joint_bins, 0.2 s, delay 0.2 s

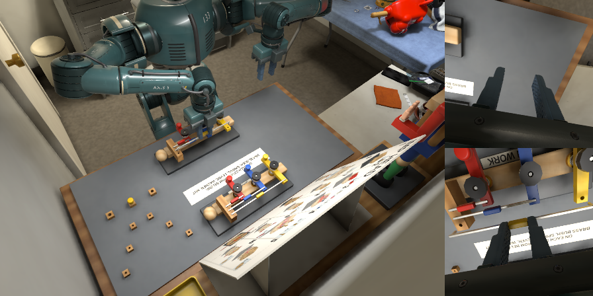R joints 119 37 -113 114 109 -77 71, 397 -131 992, 0 0 -100, 1 100 0, 25. L joints 104 47 -79 124 -71 102 -101, 340 160 1057, 0 1 -100, 1 100 1, 39. Torso joints 366. Base. Camera 895 -431 1699, -48 36 -80, 58 82 2

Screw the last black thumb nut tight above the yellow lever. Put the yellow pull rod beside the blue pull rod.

126 128 127 128 126 129 128 0 128 128 128 128 128 128 128 91 128 128 128 128
